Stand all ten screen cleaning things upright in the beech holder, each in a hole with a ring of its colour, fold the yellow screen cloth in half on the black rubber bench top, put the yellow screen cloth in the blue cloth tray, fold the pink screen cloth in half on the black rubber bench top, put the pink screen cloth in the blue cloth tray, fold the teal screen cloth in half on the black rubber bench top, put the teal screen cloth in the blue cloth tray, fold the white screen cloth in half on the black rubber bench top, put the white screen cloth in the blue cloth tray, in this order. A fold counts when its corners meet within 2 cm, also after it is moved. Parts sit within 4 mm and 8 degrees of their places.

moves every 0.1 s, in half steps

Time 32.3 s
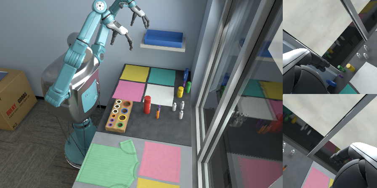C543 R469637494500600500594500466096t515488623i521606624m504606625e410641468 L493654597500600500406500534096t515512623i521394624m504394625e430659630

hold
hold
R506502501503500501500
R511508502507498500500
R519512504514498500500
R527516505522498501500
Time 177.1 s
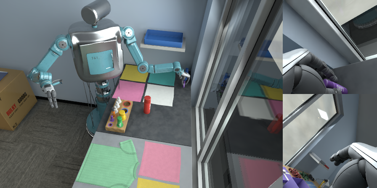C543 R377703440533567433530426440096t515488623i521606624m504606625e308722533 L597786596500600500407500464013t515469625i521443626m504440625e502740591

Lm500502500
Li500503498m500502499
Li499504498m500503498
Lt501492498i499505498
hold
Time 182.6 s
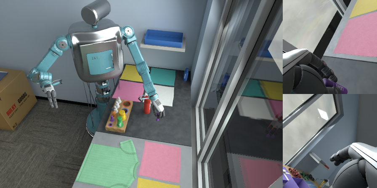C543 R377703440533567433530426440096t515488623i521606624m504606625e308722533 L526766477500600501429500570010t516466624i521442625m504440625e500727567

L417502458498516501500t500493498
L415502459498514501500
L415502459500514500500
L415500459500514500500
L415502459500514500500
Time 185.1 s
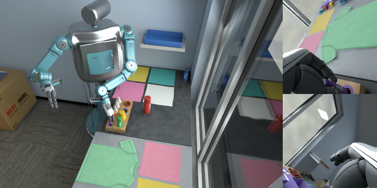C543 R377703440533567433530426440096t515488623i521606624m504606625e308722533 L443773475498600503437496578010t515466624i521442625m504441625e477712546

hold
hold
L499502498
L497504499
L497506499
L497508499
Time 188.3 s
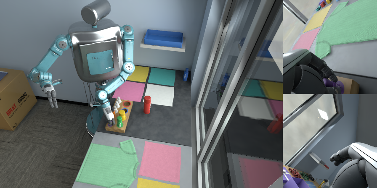C543 R377703441533567433530426440096t515488623i521606624m504606625e308722533 L442783475498600503437496578011t516467624i522442625m503440624e473715548

Lt500502500i500498500m500498500
Lt500502500i500498500m500498500
Lt500503500i500496500m500496500
Lt500506500i500492500m500493500
hold
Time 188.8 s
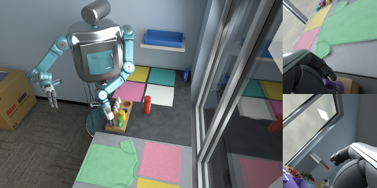C543 R377703440533567433530426440096t515488623i521606624m504606625e308722533 L442783475498600503437496578022t515472624i522436625m503434624e473715548

Li500494501m501496501
hold
hold
Li499500500
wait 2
L501496502
L501490502
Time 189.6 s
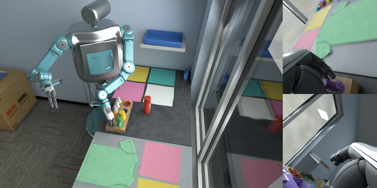C543 R377703440533567433530426440096t515488623i521606624m504606625e308722533 L442783475498600503437496578028t515474624i521432626m504432625e473715548

L502482499
L499474498
L500464500
L500454500
L506442498e525468484
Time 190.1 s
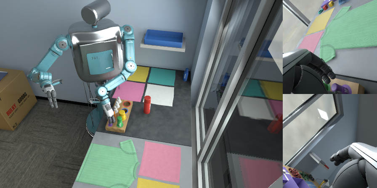C543 R377703440533567433530426440096t515488623i521606624m504606625e308722533 L442773475498600503437496578028t515474624i521432626m504432625e476713547

L510436496e530458481
L523436495499498498500e534462486
L535442495499496498500
L549456495499494498500
L556474495497492499500
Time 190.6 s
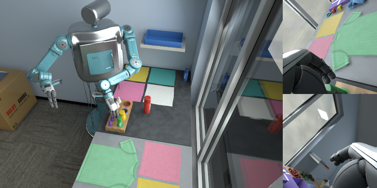C543 R377703441533567433530426440096t515488623i521606624m504606625e308722533 L451759474499600502435498576028t515474624i521432626m504432625e485705544

L554486496497492499500
L550492497499494498500
L542494499498494497500
L532496499
L521498499499496498500
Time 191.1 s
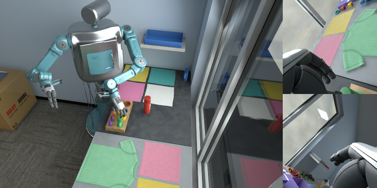C543 R377703441533567433530426440096t515488623i521606624m504606625e308722533 L462757473500600500431500572028t515474624i521432626m504432625e493705547

L513498499
hold
hold
L500500500
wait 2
B501499503
B504496514
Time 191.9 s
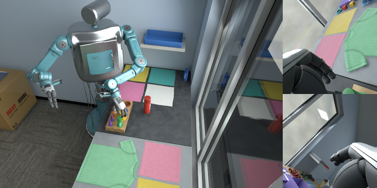C543 R378703440533567433530426440096t515488623i521606624m504606625e309722533 L464757474501600500430501571028t515474624i521432626m504432625e494705547

B508492528
B512487542
B515484554
B518481563
B520480569
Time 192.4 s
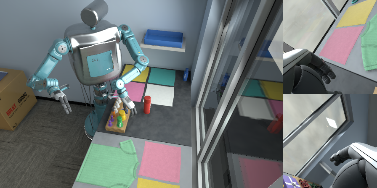C543 R398703430542567439538426445096t515488623i521606624m504606625e318722508 L478757475501600500420501560028t515474624i521432626m504432625e498705553

B521479572
B521480571
B519481567
B517482560
B515485551
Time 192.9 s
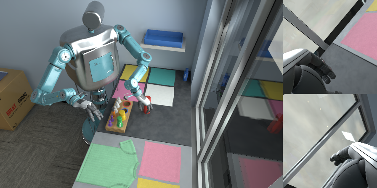C543 R442703418558567453552426458096t515488623i521606624m504606625e340722473 L506757484500600500406500535028t515474624i521432626m504432625e503705564

B511489539
B507493525
B503497511
hold
hold
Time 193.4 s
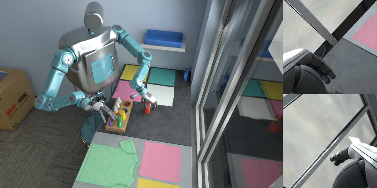C543 R455703417562567458556426463096t515488623i521606624m504606625e349722464 L513757488500600500404500527028t515474624i521432626m504432625e504705567

hold
hold
hold
hold
L501496497497500502500
L502492492493500504500e499510506
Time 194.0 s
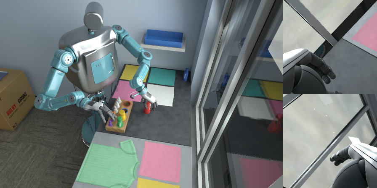C543 R455703417562567458556426463096t515488623i521606624m504606625e349722464 L513757488500600499404500528028t515474624i521432626m504432625e504705568

L504490488490498506500e495518508
L508488486486498509500e495522510
L515482486483496511500e496524512
L526478488480494510500e496528517
L537478491479490511500e493534519
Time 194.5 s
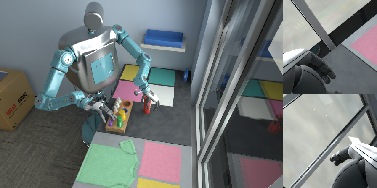C543 R455703417562567458556426463096t515488623i521606624m504606625e349722464 L517752484492598484403496524028t515474624i521432626m504432625e503710570

L551478498478488509500e491536523
L566480510477484508500e491540527
L583484526478480507500e490542532
L596494543480476506500e488544534
L607502560481472503500e486542537
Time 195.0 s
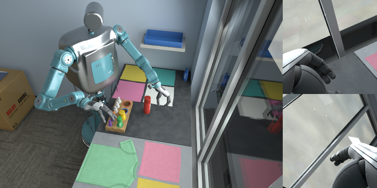C543 R455703417562567458556426463096t515488623i521606624m504606625e349722464 L538748490490593463401493508028t515474624i521432626m504432625e500720577

L614512579484468501500e483542541
L618522600488466500500e483542541
L616532620494464499500e482540542
L610540636498462497500e480538543
L600544647502464496500e480534543
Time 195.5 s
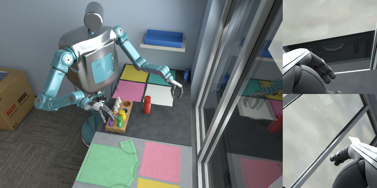C543 R455703417562567458556426463096t515488623i521606624m504606625e349722464 L567755521504590456403493477028t515474624i521432626m504432625e495731589

L586548654505464497500e479532542
L571548654508466497500e480528539
L556544649510470496500e480524536
L541540640512474497500e481520533
L529534621511476498500e484516527
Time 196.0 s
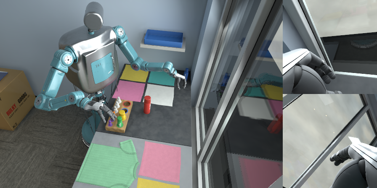C543 R455703417562567458556426463096t515488623i521606624m504606625e349722464 L582767560516592465412497452028t515474624i521432626m504432625e490738599

L519528601509480499500e488512522
L513520577509486499500e491508515
L508512550506490498500
L503506524
hold
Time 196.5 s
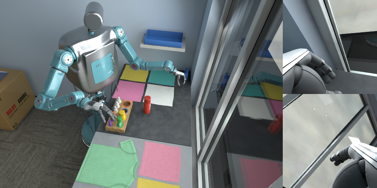C543 R455703417562567458556426463096t515488623i521606624m504606625e349722464 L584771575520594471417500444028t515474624i521432626m504432625e487740603

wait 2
L498500501t500505500i500495500m500495500
L498500504500498500500t500511500i500489500m500489500
L498502511499496498500t500516500i500484500m500485500
L498502515496492498500t500516500i500484500m500484500e495504515
L496504524496490498500e496506524
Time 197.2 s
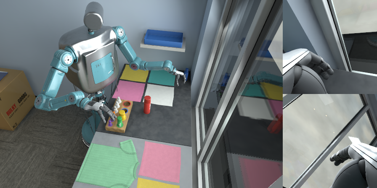C543 R455703417562567458556426463096t515488623i521606624m504606625e349722464 L584771577521593471419500441056t515488625i521417626m504417626e486741604

L497502528495488496500e493508526
L493504533495486496500e485510521
L493504538494484494500t500501500
L490506544493482493500
L492506550492478491500
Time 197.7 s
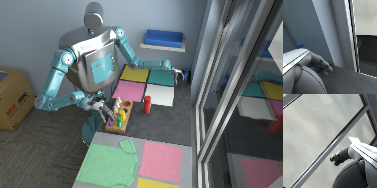C543 R455703417562567458556426463096t515488623i521606624m504606625e349722464 L582772585529591470427501432068t515494624i521412626m504412625e482743610

L490508556492476491500
L490508559492474491500e474510523
L490508563492474491500e479508534
L492506566491472489500e481506533
L499508569491472489500
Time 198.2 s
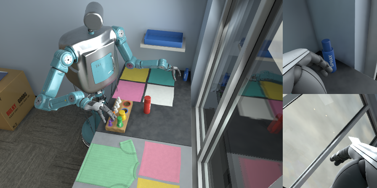C543 R455703417562567458556426463096t515488623i521606624m504606625e349722464 L580773601543586471444501417068t515495624i521412626m504412625e475746616

L504506571494474490500
L509506570495476492500
L511506566496476490500
L516506556496480490500
L521506544497484492500
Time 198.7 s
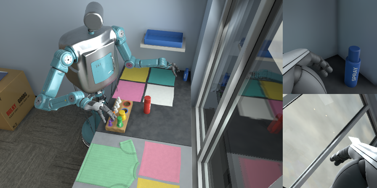C543 R455703417562567458556426463096t515488623i521606624m504606625e349722464 L582775619556580478464500407068t515495624i521412626m504412625e474746618

L526502533500488496500
L529502524499492498500
L526504514499496498500
L521504508499496498500
L516502506
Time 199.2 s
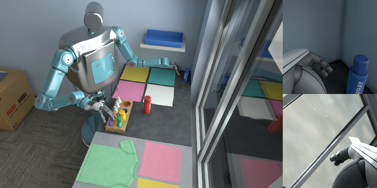C543 R455703417562567458556426463096t515488623i521606624m504606625e349722464 L589776626561577482472499404068t515495624i521412626m504412625e479744618

L511500502
L506500501
hold
hold
hold
L502500499t500495500i500504500m500505500
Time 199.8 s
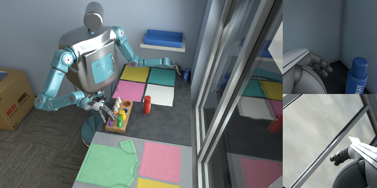C543 R455703417562567458556426463096t515488623i521606624m504606625e349722464 L590776627561577482472500404068t515495624i521412626m504412625e481743618

L506502498e505498504
L514502496501500497500e513494501
L520504494t500499500i501500500m500501500e519490497
L528504492t500495500i500503500m500502500
L534504490t500499500i500500499m500501500
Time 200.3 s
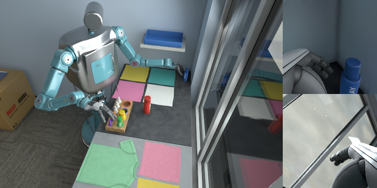C543 R455703417562567458556426463096t515488623i521606624m504606625e349721464 L595777626562577482472500404059t515490625i521415626m504416626e485741617

L537504491t500496500i500503500m500502500
L535506492t500502500i500500499m500499500
L531504492i500501500m500499500
L523504492
L516502495
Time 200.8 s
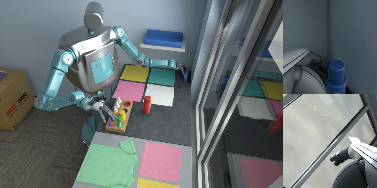C543 R455703417562567458556426463096t515488623i521606624m504606625e349722464 L603778624562577482472500404057t515489625i521417625m504416626e494736614

L511502498499498498500
Li500499500
hold
hold
Lt500495500i500505500m500505500
hold
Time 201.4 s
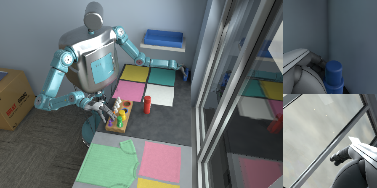C543 R455703417562567458556426463096t515488623i521606624m504606625e349722464 L604778623563576483473500404054t515488625i521419625m504418626e495735613

Li500505500m500505500
Lt500496500i500505500m500505500
Lt500496500i500505500m500505500
Lt500496500m500505500
Lt500496500i500505500m500505500
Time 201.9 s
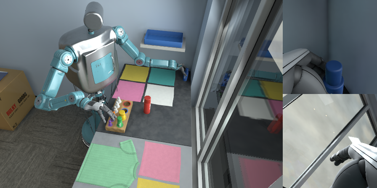C543 R455703417562567458556426463096t515488623i521606624m504606625e349722464 L604778623562576483473500404041t515482625i521426625m504426626e495735613

Lt500496500i500504500m500506500
Lt500496500i500504500m500505500
Lt499500500i500504500m500501500
Li500505500
Lt500495499i500501500m500503499
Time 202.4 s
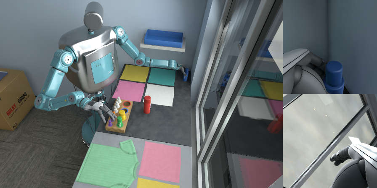C543 R455703417562567458556426463096t515488623i521606624m504606625e349722464 L604778623563576483473500404036t515482625i521431626m504429626e495735613

Lt501488498i500504499m500505499
Lt501487498
Li500505499m500504499
Li500506498m500505498
hold
